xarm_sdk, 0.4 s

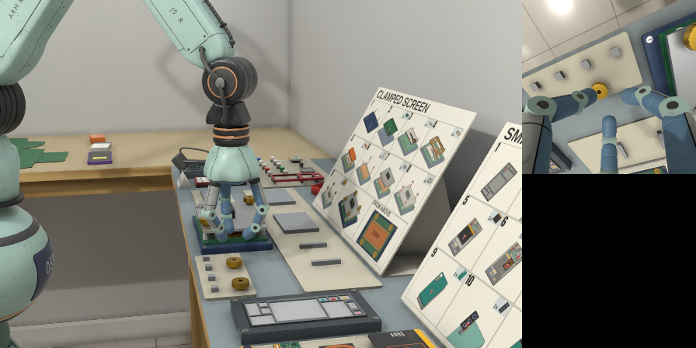R 395 -179 66, 0 0 -100, 80 60 0, 32, tips 0 -24 146, 21 12 146, -21 12 146. Base. Camera 250 -1191 410, 18 95 -24, 98 -19 -1
arm.set_servo_cartesian([394.6, -179.4, 65.7, 180.0, -0.1, 126.7])
arm.set_gripper_position(193)
arm.move_thumb(0.0, -23.9, 146.3)
arm.move_index(21.0, 12.3, 146.3)
arm.move_middle(-20.9, 12.5, 146.4)
base.move(0.0, 0.0, 0.0)

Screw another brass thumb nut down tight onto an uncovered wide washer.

arm.set_servo_cartesian([399.4, -193.6, 61.9, 180.2, 0.0, 155.8])
arm.set_gripper_position(195)
arm.move_thumb(0.0, -23.5, 146.3)
arm.move_index(20.9, 11.9, 146.3)
arm.move_middle(-21.1, 12.6, 146.3)
base.move(0.0, -0.1, 0.0)
